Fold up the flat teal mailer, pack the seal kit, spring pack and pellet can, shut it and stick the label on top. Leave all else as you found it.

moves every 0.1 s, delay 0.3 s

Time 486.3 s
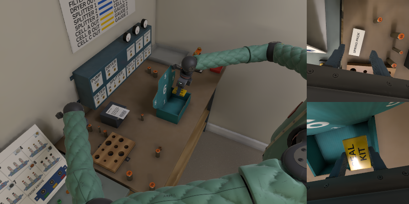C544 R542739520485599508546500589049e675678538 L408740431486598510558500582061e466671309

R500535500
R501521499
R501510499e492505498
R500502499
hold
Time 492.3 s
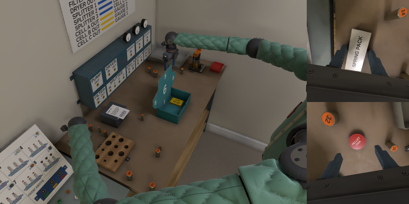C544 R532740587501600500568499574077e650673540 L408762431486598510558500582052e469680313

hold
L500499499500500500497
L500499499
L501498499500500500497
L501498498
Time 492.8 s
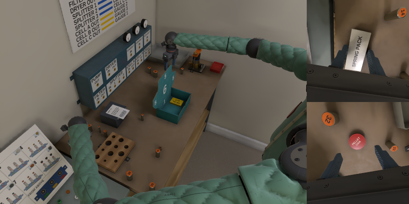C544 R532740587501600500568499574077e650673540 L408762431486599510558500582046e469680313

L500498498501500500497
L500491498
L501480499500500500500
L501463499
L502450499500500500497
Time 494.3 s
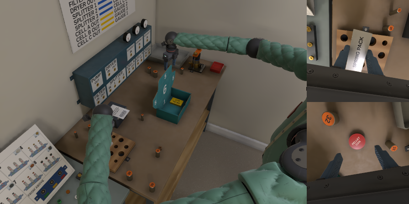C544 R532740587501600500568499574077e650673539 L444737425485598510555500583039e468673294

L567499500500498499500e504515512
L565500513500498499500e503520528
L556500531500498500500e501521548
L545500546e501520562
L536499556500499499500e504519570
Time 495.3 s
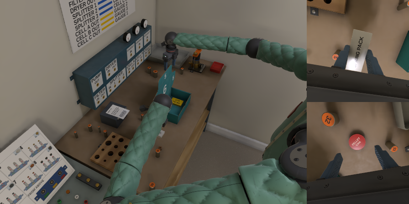C544 R532740587501600500567499574077e649673539 L505738446485599509550500587039e473688321

L529497559e523504567
L528498557500499500500e525502564
L523498545e522501551
L516498530501499500500e517500535
L508498515
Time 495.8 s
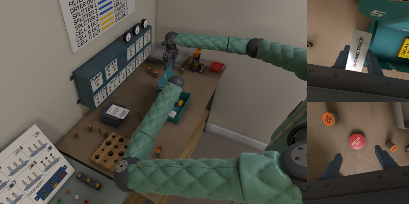C544 R532740587501600500568499574077e650673539 L522738479485599508547500588039e483692357

hold
L500499498
hold
hold
L502501505
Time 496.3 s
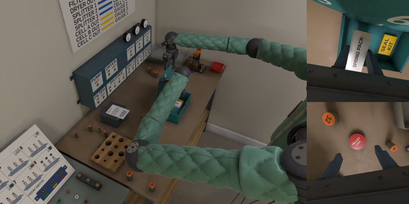C544 R532740587501600500567499574077e650673539 L530737494485599508546500589039e490692373

L504505512
L508511523500501501500
L512516533
L512524533
L509531525501501500500e523508525
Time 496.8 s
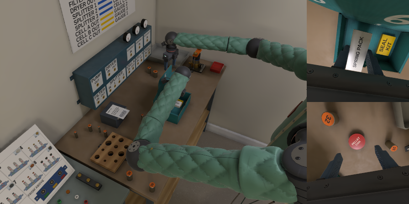C544 R532740587501600500568499574077e650673539 L531738496485599508546500589039e492692375

L504533513e517509514
L501533503e514511507
L500524499
L500512498
L500509498
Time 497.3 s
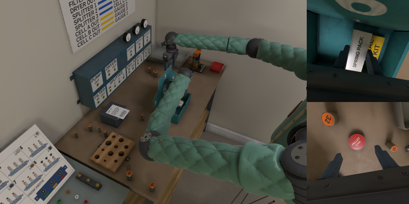C544 R532740587501600500567499574077e650673539 L536752511485598508548500588039e502696387

hold
hold
hold
L501505498
L500501497498499500500
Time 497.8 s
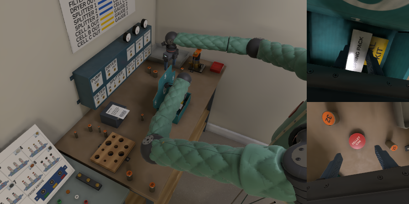C544 R532740586501600500568499574077e649673539 L536759512485598511548498588040e504698386

L499493494
L497487489499499501500
L492487481
L487493473500499500500e487499482
L485498470e486500479
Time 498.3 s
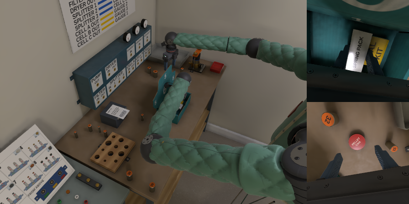C544 R532741587501600500568499574077e649673539 L535759511485599509547499588040e503698386

L485501472
L490508480
L496513490
L499512496
L500507498
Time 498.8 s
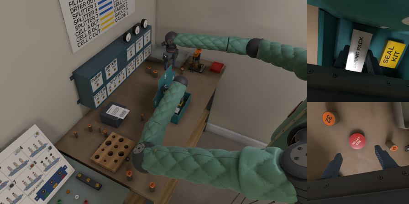C544 R532740587501600500568499574077e650673539 L528756498484598509546500589040e495698374

hold
hold
hold
hold
L501499499500500500510
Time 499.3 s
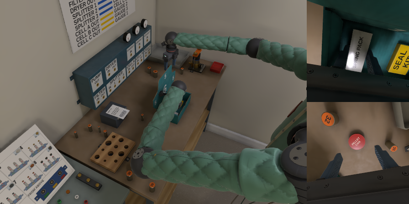C544 R532740587501600500568499574077e650673540 L527762496485598508546500589040e495700371

L501499499500500500508
hold
hold
L500497499
L501490498
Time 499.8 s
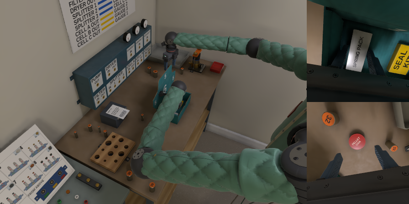C544 R532740587501600500568499574077e650673539 L527762496485598508546500589050e495700371

L502481498
L503467497e495488507
L504456496500500500493e492483507
L504451492500502500500e490482504
L502455487500506500500e488483498
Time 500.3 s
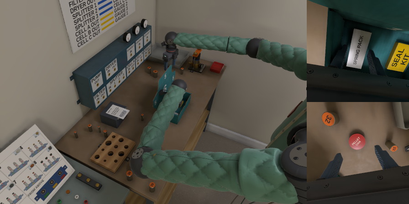C544 R532740587501600500568499574077e650673539 L528758496485598508546500589048e495699371

L495462477500516499500e481482485
L490473468499526499500e477482473
L487480462499531499500e476481466
L487481460499532499500e476480462
L486482462499531499500
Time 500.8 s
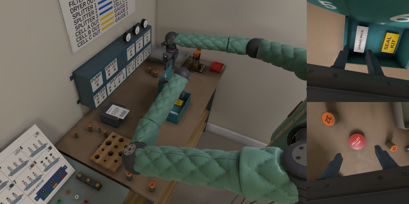C544 R532740587501600500567499574077e650673539 L528735490486598510557499582041e486689368

L484482464499532499500
L479482467499532499500
L474483472499531499500
L467483477499531499500
L460482482499531499500
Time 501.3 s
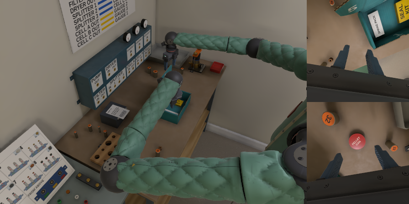C544 R532740587501600500568499574077e650673539 L520725470495599515593499536041e472678346

L454482487500531499500
L456484491500529499500e493480489
L464488493499523499500
L477491495500515500500
L489495497500507500500
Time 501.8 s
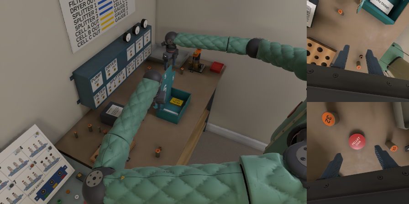C544 R532740587501600500568499574077e650673539 L500716459506599514597498477041e465666329

hold
hold
hold
R499506498
R499515499
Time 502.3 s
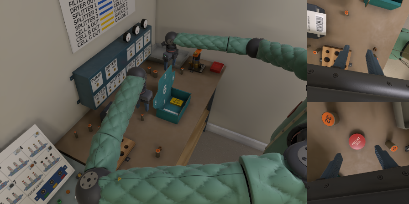C544 R532740587501600500568499574077e650673539 L489712457510599511589496454041e463661326

R499525499
R499532499
R500534498
R501529499
R501521499
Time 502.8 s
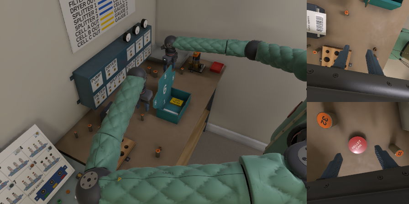C544 R531749587501600500567499574077e648676538 L489712457510599511589496454041e463661326

R501512498500500501497
R500505498
R500502499
R500499499500500500497
hold
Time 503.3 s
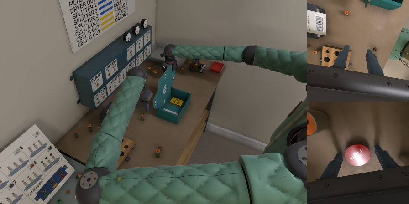C544 R531762587500600500567500574076e646682535 L489712457510599511589497454041e463661326

R501498498500500500497
hold
R501498499501500500497
hold
R500498499500500500497
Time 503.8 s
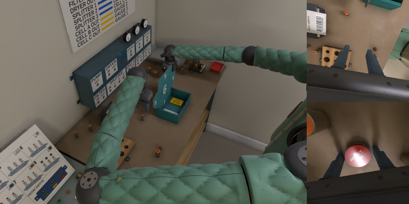C544 R531763587500600500567500574068e645683535 L489712457510599511589496454041e463661326

hold
R500497499500500500497
hold
R501498498500500500497
R501498498
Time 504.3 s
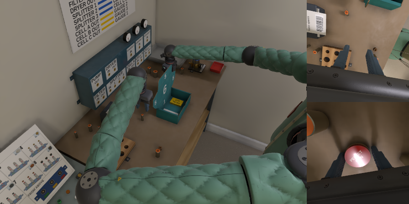C544 R531763587500600500567500574059e645683535 L489712457510599511589496454041e463661326

R500498499500500500497
hold
R500497498
R501490498e490497500
R501479499e491492503
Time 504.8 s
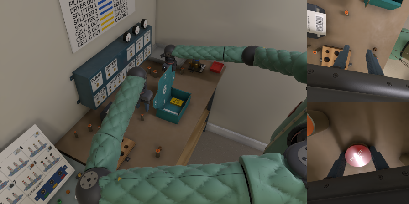C544 R531763587500600500567500574056e645683535 L489712457510599511589497454041e463661326

R500462500
R501449499
R510450493500494500500
R521460487500485500500
R534476481500476500500
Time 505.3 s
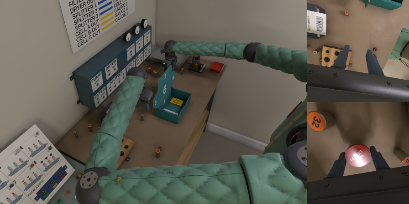C544 R531752587500600500567500574056e647679537 L489712457510599511589496454041e463661326

R543491476500470500500e538490506
R546498474500467500500
R545498473499467499500
R538499469499467499500
R528499466500467500500
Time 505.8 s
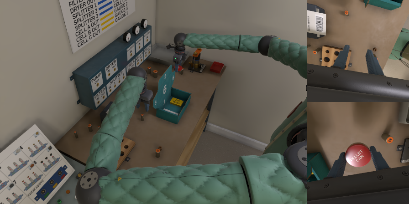C544 R547738578500600501533499594056e667670541 L489712457510599511589497454041e463661326

R515499454500467500500
R500498442499468500500
R487499435499470500500e482508500
R477499435500472499500
R473498438500474500500
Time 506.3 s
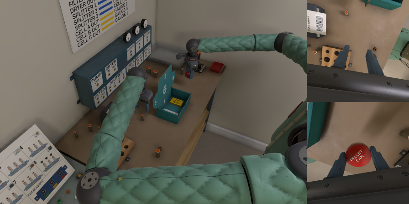C544 R562737557500600501472499596056e686665541 L489712457510599511589497454041e463661326

R472499437499474500500
R473498437499474500500
R475498440500475500500e458513496
R480498451500480500500
R486497466500486500500
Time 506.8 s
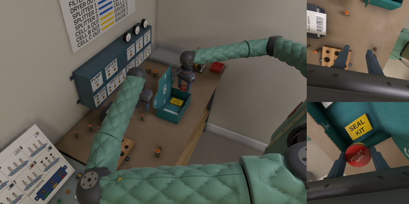C544 R548738523500600500427500569056e675671541 L489712457510599511589496454041e463661326

R493498482500492500500
hold
hold
hold
R498506500
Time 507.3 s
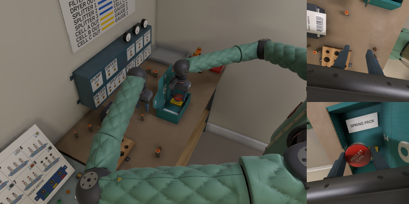C544 R540738504501600500411500546056e660675540 L489712457510599511589496454041e463661326

R496516501
R495529502500499500500
R496537502
R497540501
R500535499
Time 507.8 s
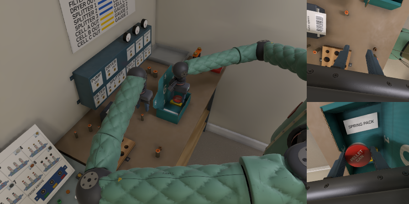C544 R538743505501600500411501546056e660676539 L489712457510599511589497454041e463661326

R501522498
R501509498
R500501499
hold
hold
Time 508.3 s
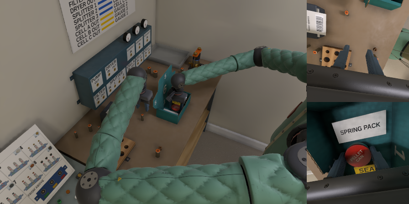C544 R538761506501600500411501545056e658684536 L489712457510599511589496454041e463661326

R500498499500500500508
hold
hold
hold
hold
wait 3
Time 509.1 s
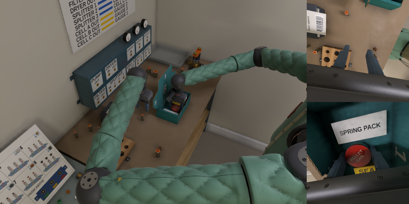C544 R537762506501600500411501545056e658685535 L489712457510599511589496454041e463661326

R501495499
R502487498
R503474497
R504461496e498485506
R506453499500500500476
R508449504
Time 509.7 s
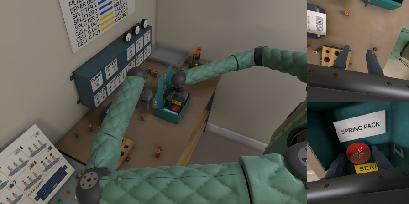C544 R538758506501600500411501545064e659684536 L489712457510599511589496454041e463661326

R514457517499500500500
R520468537498500500500
R524477549497500501500 L503499503
R525480552497500501500 L507499510
R526480553497500501500 L513498521
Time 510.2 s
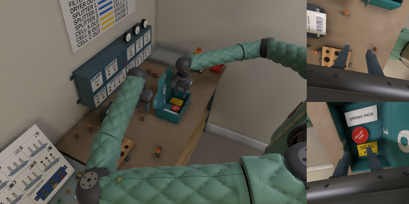C544 R543735511500600499411500545040e664673540 L489712457510599511589496454041e463661326

R525480553e523480504 L519498533500499501500
R515478551497500500500 L520498535
R498476547496500501500 L515499525501499500500
R478474539497500501500 L508499513
R461476524497500501500 L503499503
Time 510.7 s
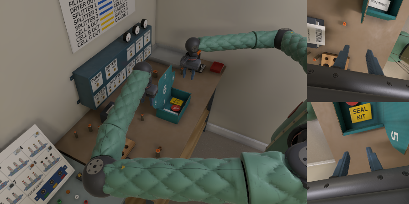C544 R557724541498600494411501545040e684661543 L495712469509599511589497455041e465662337

R460480513 Le501498507
R471486507499500500500 L500498498
R483491504
R495496501500500501500
hold
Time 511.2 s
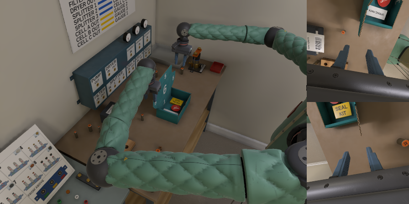C544 R543713557497599487411503545040e672659545 L498712475509599512589497455041e466662344

R501498499
hold
hold
hold
R499499498 L500498498
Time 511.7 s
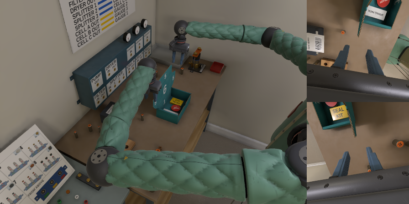C544 R540712559496599486411503545040e668659545 L499712475509599512589497455041e466662344

L500498498
R500498498
hold
hold
R497501491 L503502505
R494506482500501500500 L507507513500501500500
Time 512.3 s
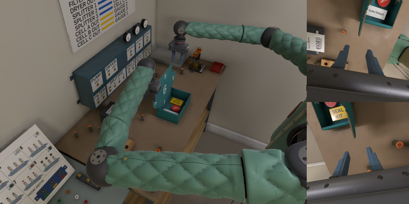C544 R540712558496599486411503545040e667660545 L498712474509599512589497455041e466662344

R491513474 L511514522
R490518471500501499500e483512496 L512518526500501500500
R493516479e485509497 L510516517
R497511490500500500460 L505511506500500500460
R500505495 L501505500
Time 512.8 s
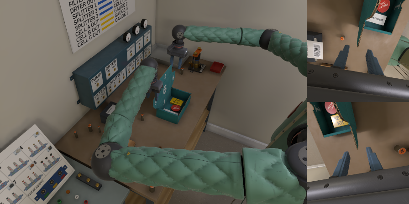C544 R536717550496599486411503545040e665662544 L502717482509599511589497454041e468664350

R501501497 L501501498
hold
L500499499
hold
hold
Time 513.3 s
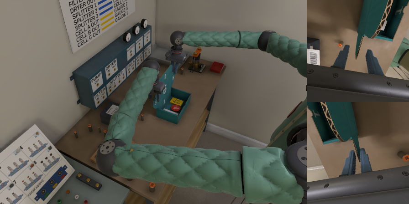C544 R535722546497599486411503546003e663664543 L504722485509599511589497454041e471667355

hold
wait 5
L502498499
hold
hold
hold
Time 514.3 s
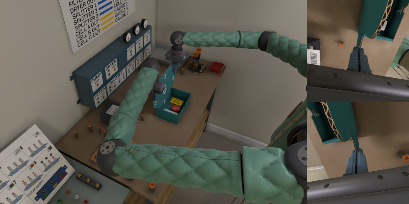C544 R535722547497599486411503546002e663664543 L504722485509599511589497454002e471667355

R503498496501507501500 L503498497501494501500
R505498495501514502500 L507498496501486502500
R508499493501520502500 L510498496501480502500
R510499492501525503500 L512498496502476503500
R510499490501527503500 L513499497503473503500e504507505
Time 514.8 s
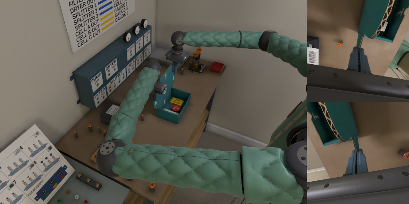C544 R536722546495599487415502552002e665664543 L505722485507599512592498460002e471667355

R509499489501528503500 L513499498503472503500
R508500488500529503500 L513499499503471502500
R507501488500528504500 L513500500503472502500
R507501487500528504500 L514500501504471502500
R506500487499528504500e506504498 L514500502505472502500
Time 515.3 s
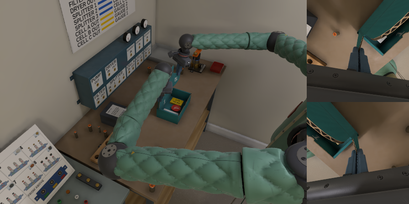C544 R541722542484599495449496586002e675665543 L511722483495599516600504507002e472670355

R504501487499528504500 L513500503505472502500
R503501487499528505500 L512500504505472502500
R502502487498528505500 L511501505506472502500e513515517
R501502487497528505500 L511501506506472502500e514515517
R500501487497525505500 L509500506506475501500e514515515
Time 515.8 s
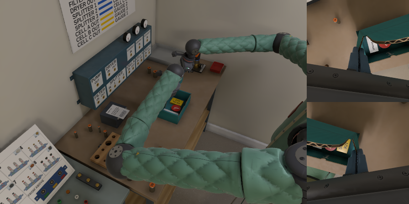C544 R544723536476597506501494600002e683666542 L517723484481597517581506558002e476678359

R500502488498522505500 L508500505506478502500
R503504491501512508500 L509503501507488505500
R508506493504504511500 L510505497507497510500
R510509493506501513500 L511507495507500513500
R511511493508500515500 L512509494508500515500
